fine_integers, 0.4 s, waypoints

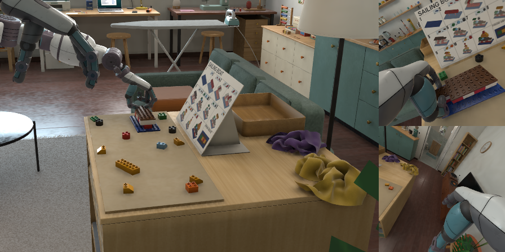R 631 -367 486, -1 0 -100, 100 0 -1, 119, tips 21 -14 152, 30 130 154, 6 130 155. L 674 740 53, 3 -13 -99, -94 -34 2, 14, tips 25 -34 133, 27 -80 134, 9 -56 79. Base. Camera 909 -1314 736, -1 94 -35, 100 2 2
63117,-36699,48590,-22139,-22243,133,11900,2130,-1356,15192,2994,12957,15361,574,13026,15452,67431,74015,5310,24903,-17485,1517,1369,2469,-3410,13327,2655,-8026,13443,865,-5613,7857,0,0,0

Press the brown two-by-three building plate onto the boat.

63189,-36603,48572,-22140,-22243,150,11900,2124,-1353,15192,2996,12954,15362,572,13023,15453,67462,74011,5688,24909,-17455,1501,1660,2457,-3181,13310,2651,-8231,13442,868,-5616,7847,-6,-8,-3
